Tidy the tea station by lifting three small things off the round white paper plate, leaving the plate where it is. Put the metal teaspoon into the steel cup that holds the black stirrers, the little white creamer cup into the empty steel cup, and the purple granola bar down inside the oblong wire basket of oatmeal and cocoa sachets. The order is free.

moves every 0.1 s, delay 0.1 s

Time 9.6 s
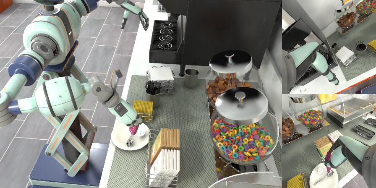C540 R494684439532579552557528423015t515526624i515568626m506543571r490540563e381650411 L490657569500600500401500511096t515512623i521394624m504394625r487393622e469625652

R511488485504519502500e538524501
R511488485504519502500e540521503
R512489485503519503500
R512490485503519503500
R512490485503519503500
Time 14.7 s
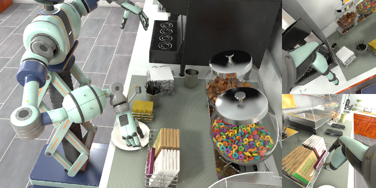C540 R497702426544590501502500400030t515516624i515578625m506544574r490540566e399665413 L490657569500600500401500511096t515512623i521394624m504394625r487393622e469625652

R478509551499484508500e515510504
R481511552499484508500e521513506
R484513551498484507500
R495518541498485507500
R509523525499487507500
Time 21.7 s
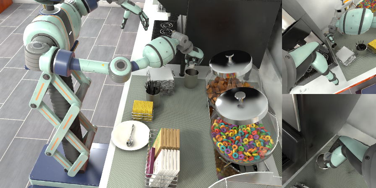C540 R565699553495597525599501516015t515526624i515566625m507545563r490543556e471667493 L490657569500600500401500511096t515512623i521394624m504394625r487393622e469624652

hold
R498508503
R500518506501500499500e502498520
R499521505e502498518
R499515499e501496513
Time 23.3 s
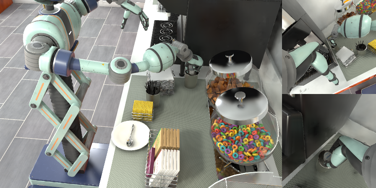C540 R566710554496596526599500515016t515525624i515567626m507545563r490543556e471668493 L490657569500600500401500511096t515512623i521394624m504394625r487393622e469624652

Rt500499500i500501500
Rt500497500i500503500
Rt500494500i500508500m500499503r500499503
Rt500491500i500510500m500499507r500499505
Ri500508500m500498507r500499505
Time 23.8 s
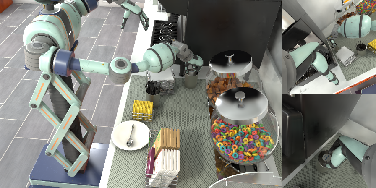C540 R566710554496596526599500515022t515521624i515571625m507545564r490543556e471668493 L490657569500600500401500511096t515512623i521394624m504394625r487393622e469624652

Ri500505500m500500506r500499505
Rt500493500i500506500m500500505r500499505
Rr500499504
Rt501492500i500507500
Rt501492501r500499501
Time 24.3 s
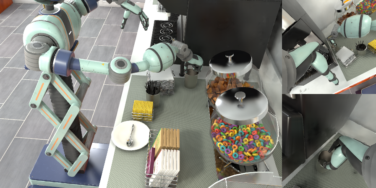C540 R566710554496596526599499515028t515518624i515576625m507543573r490541565e471667493 L490657569500600500401500511096t515512623i521394624m504394625r487393622e469624652

Rt500492501
Ri499507501
Rt499495500i500502501e502495515
Rt499505499i500496500
Rt500511499i501490499m500500498r500500498
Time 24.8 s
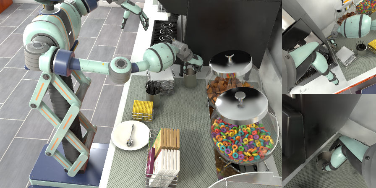C540 R566710554496596526599500516039t516510625i515584626m507543574r490540566e471667493 L490657569500600500401500511096t515512623i521394624m504394625r487393622e469624652

R495494500t500515499i501487499m500500497r500500497
R495483500t500499500i500501500m500500501r500500501
R495469499
R496458499
R496456499i500502500
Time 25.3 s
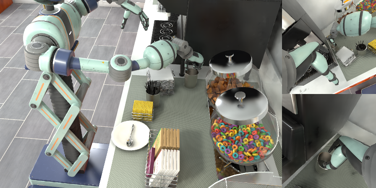C540 R566704554496596526599500515028t515517624i515578625m507543574r490540566e472663492 L490657569500600500401500511096t515512623i521394624m504394625r487393622e469625652

R496470500
hold
hold
hold
hold
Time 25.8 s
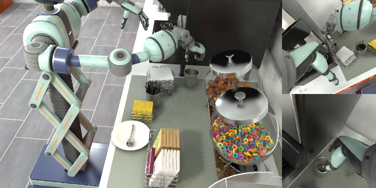C540 R566693554496596526599500515032t515515624i515580625m507543574r490540566e472657493 L490657569500600500401500511096t515512623i521394624m504394625r487393622e469625652

hold
Rt500497501i500504501
Rt500489501i500511501
Rt500482501i500520500
Rt500482500i500519498
Rt500488499i500511498
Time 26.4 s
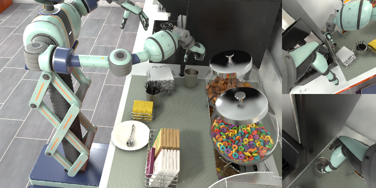C540 R566693554496596526599500516056t515500626i515597626m507543574r490540566e472658493 L490657569500600500401500511096t515512623i521394624m504394625r487393622e469625652

Rt500491497i500505498
hold
Rt500496499
hold
hold
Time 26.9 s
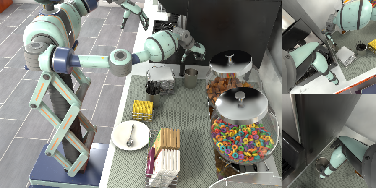C540 R566693554496596526599500516070t515488623i515601625m507543574r490540566e472658493 L490657569500600500401500511096t515512623i521394624m504394625r487393622e469625652

hold
R488492487499501500500t500506501i500499500e500498495
R480488473t500509501i500496500e498498473
R475489460498503500500t500511501i500494500e493501459
R471495456498504500500t500510500i500494499e491503457
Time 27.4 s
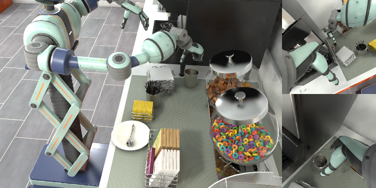C540 R562690547497597525599500514059t515495624i515595627m507543574r490540566e472657484 L490657569500600500401500511096t515512623i521394624m504394625r487393622e469625652

R469500454497504500500t500509496
R468503455496504501500t500510490
R468506455496504501500t501511484i500497493
R468506455496504501500t501510487i500493489
R467507455497504501500t500509492i500491485
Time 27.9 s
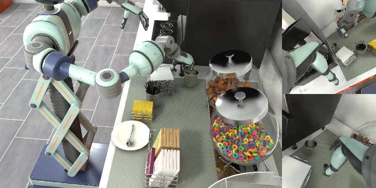C540 R546691524499598519600500506037t516513612i515586622m507543574r490540566e463659458 L490657569500600500401500511096t515512623i521394624m504394625r487393622e469624652

R466508455497504501500t501509497i501491488e477504466
R466509456496504500500i501491493
R466510457496504500500t501506499i501491497
R466513458496504501500t500507500i501490500
R466513458496504501500i500495500
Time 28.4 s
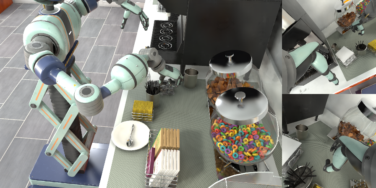C540 R529697501501599513600500499018t517524606i517571607m507543574r490540566e447661437 L490657569500600500401500511096t515512623i521394624m504394625r487393622e469624652

R466514459496504501500i500496500
R465516460496504501500t500496499i501497499m500500499r500500499
R464518462496504501500t500495500i500499500m499500500r500501500e469501480
R464520464496504500500t500499500i500499500r500501500
R463522467497504500500t500499500r500500501
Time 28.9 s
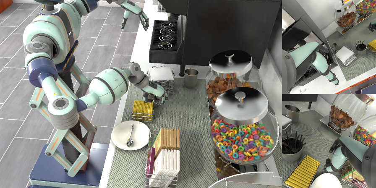C540 R512706480501600505600500491015t517525606i518565608m506543574r490541566e427662422 L490657569500600500401500511096t515512623i521394624m504394625r487393622e469625652

R462525471497504501500t500503499i500496499m500500499r500500499
R465526478497503501500t500503500i500499500m501500500r500499500
R470525485497503500500t500502500i500499500
R481516493498502500500t501502500i500502500
R492506498i500501500
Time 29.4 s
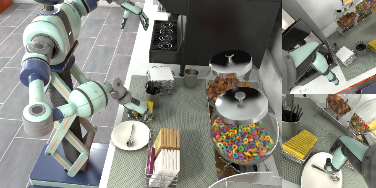C540 R495719468501600500599499485011t517528606i518564607m507543574r490540566e408663414 L490657569500600500401500511096t515512623i521394624m504394625r487393622e469625652

hold
Rm499500500
R497501501
R489511505500499500500
R481523509
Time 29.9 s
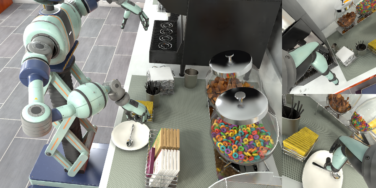C540 R494720468500600500599500485010t518529606i518565607m506543574r490540566e407663414 L490657569500600500401500511096t515512623i521394624m504394625r487393622e469625652

R483529508500499500500
R490529504500499500500
R496523501
R498517501
R499512500
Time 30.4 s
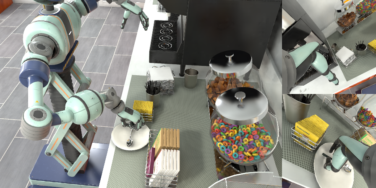C540 R488733470500600500599500487010t518529606i518565607m506543574r490540566e405667414 L490657569500600500401500511096t515512623i521394624m504394625r487393622e469625652

R498509500
R498505500
hold
Rt499499501i499501502
hold
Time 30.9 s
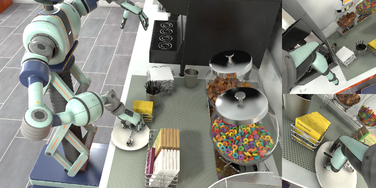C540 R489736471501600500599499487010t518530606i518565607m506543574r490540566e406669415 L489657569500600500401500511096t515512623i521394624m504394625r487393622e469625652

Rt500501501i500500502
Rt500504501i500497501
R497503500i500496501
Rt500504500
Ri500496501
Rt500502500i500496501
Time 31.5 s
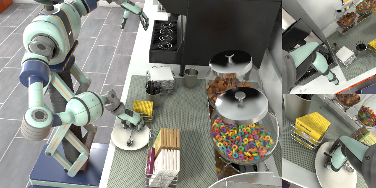C540 R489736471501600500599499487005t517533606i518562607m506543574r490540566e406669415 L490657569500600500401500511096t515512623i521394624m504394625r487393622e469625652

Rt500502500i500496501
Rt500502500i500496501
Rt500502501i500496501
Rt500502501i500496501
Rt500498500i500496501
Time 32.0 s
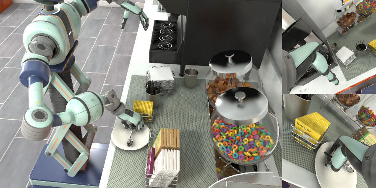C540 R489735471501600500599499487000t517536606i519557607m506543574r490540566e406669415 L490657569500600500401500511096t515512623i521394624m504394625r487393622e469625652

Rt500500499i500499500
R497503500t501502497i501498498m500501498r500501498
R497499500i500499499m500500497r500500497
R497493500t500504499i500498500m500500497r500500497
R498485500m500500497r500500497
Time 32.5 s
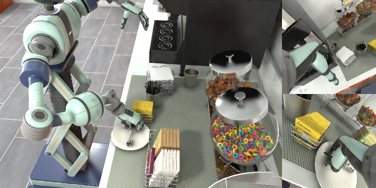C540 R488736471500600500599500487000t518536605i519555607m506544572r490540564e406669415 L490657569500600500401500511096t515512623i521394624m504394625r487393622e469625652

R499481500t500504499i501497499m500500497r500500497
R499486500t500503499m500500497r500500497
Rr500501498
Ri500497499m500501499
hold
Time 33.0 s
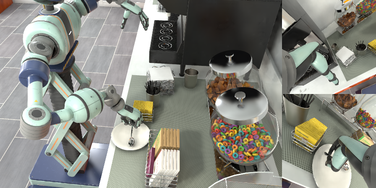C540 R488730471500600500599500487000t518537606i519555607m506543568r490541560e405666414 L490657569500600500401500511096t515512623i521394624m504394625r487393622e469625652

R498498500
R492488500m500500501r500500501
R486476501501500500500m500499502r500500502
R482465503506499500500m500499503
R480458507512497500500m500500502r500500502
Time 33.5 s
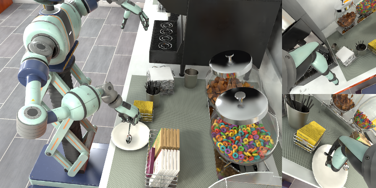C540 R485723471500600501599500487000t518537606i519554607m506543568r490541561e402664413 L490657569500600500401500511096t515512623i521394624m504394625r487393622e469625652

R482454513516496501500
R485453520518496501500
R491455528518496501500
R495458532519496500500
R500462536519496500500e522499502
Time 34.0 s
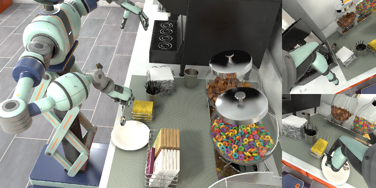C540 R478700482498596530600504494000t518537606i519554607m506543570r490541562e391656411 L490657569500600500401500511096t515512623i521394624m504394625r487393622e469625652

R504465539519496501500e530500503
R508467542518496501500
R511471542518496500500
R515475543519496500500
R519478544519496500500
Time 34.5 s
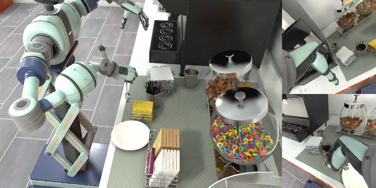C540 R482683504495581559600504503000t517537606i519554607m506543570r490541562e402656412 L490657569500600500401500511096t515512623i521394624m504394625r487393622e469625652

R523481543519496500500
R527484542518496500500
R534489538518497500500
R538494533518497500500
R540501519517497500500
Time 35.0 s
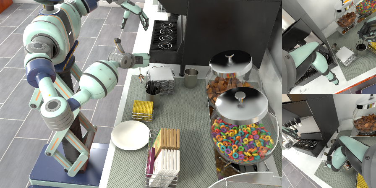C540 R497673526489557581599503512000t517537606i519554607m506543570r490541562e423662420 L490657569500600500401500511096t515512623i521394624m504394625r487393622e469625652

R537506507515497500500
R523506500509499499500e516518514
R507502499e510507508
hold
R497499501
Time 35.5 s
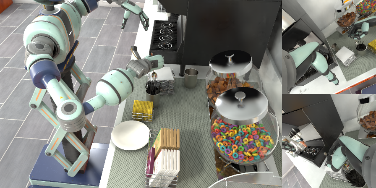C540 R510675529486542590599500516000t517537606i519554607m506544570r490541562e432669426 L490657569500600500401500511096t515512623i521394624m504394625r487393622e469625652

R498500501500501500500
R496509498501501502500
R494520494501501504500
R495530491
R498535490
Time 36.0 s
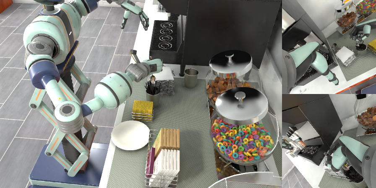C540 R509680527486541590599503514000t517537606i519554607m506544570r490541562e430671425 L490657569500600500401500511096t515512623i521394624m504394625r487393622e469625652

R500534491
R501530492
R500524494
R499518496
R499509498
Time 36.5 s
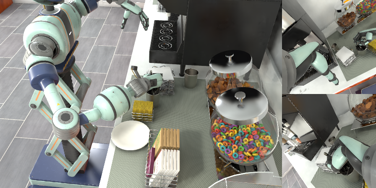C540 R510696523486541590599503514000t517537606i519554607m506544570r490541562e426679425 L490657569500600500401500511096t515512623i521394624m504394625r487393622e469625652

hold
hold
R498499501
hold
hold
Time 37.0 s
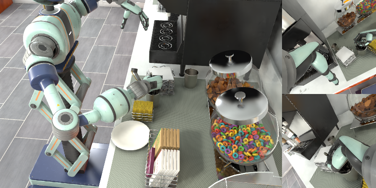C540 R510698523486541590599503514000t517537606i519554607m506544570r490541562e426680425 L490657569500600500401500511096t515512623i521394624m504394625r487393622e469625652

Rt500502499i500499499
Rt499500500i500499500
Rt500499500i500501500
hold
Rt501498500i500502500
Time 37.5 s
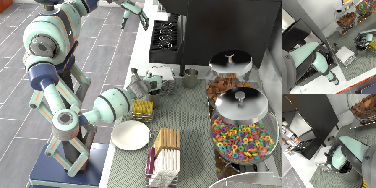C540 R510698523486541590599503514000t517536606i519555608m506544570r490541562e426680425 L490657569500600500401500511096t515512623i521394624m504394625r487393622e469625652

Rt500498500
Rt500495501i499505500
Rt500492500i499509500m500500502r500499502
Rt499491501i498512500r500499503
Rt499490500i498512500m500500502
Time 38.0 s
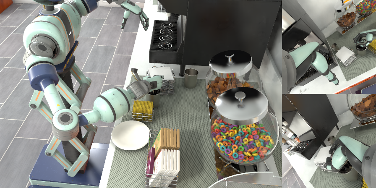C540 R510698523486541590599503514009t517529607i518563608m506544571r490541564e425680425 L490657569500600500401500511096t515512623i521394624m504394625r487393622e469625652

Rt498490501i498511500m500500503
Rt498492500i499508500r500500501
Rt499496500
hold
Rt501499500
hold
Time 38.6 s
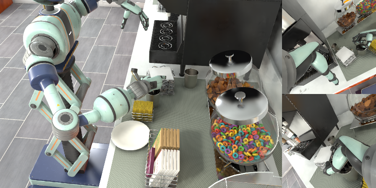C540 R510698523486541590599503514029t516517607i516577608m506544574r490540566e425680425 L490657569500600500401500511096t515512623i521394624m504394625r487393622e469625652

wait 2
R499493500
R499482500e510495504
R499471500e511489503
R498464501e512487503
R498459501500500500500e513487504
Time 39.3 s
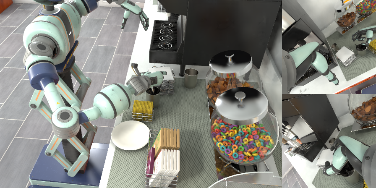C540 R510689522486541590599503514029t516517607i516577608m506544574r490540566e426677424 L490657569500600500401500511096t515512623i521394624m504394625r487393622e469625652

R499457501e513487504
R499457501e514487505
R499462500e514488506
R499472500
hold
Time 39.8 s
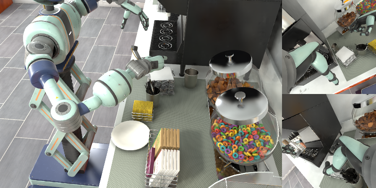C540 R510669522485541590599503514029t516517607i516577608m506544574r490540566e429668424 L490657569500600500401500511096t515512623i521394624m504394625r487393622e469625652

R498497501
hold
hold
hold
hold
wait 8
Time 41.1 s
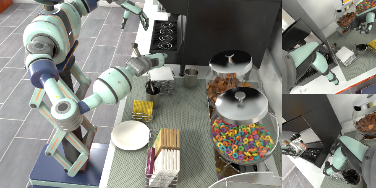C540 R510668522485541590599503515029t516517607i516577608m506544574r490540566e429666424 L490657569500600500401500511096t515512623i521394624m504394625r487393622e469625652

hold
hold
hold
hold
hold
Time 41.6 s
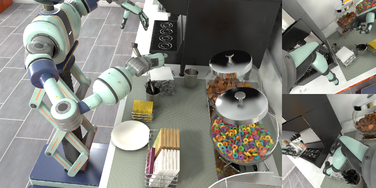C540 R510668522485541590599503515029t516517607i516577608m506544574r490540566e429666424 L490657569500600500401500511096t515512623i521394624m504394625r487393622e469625652

done
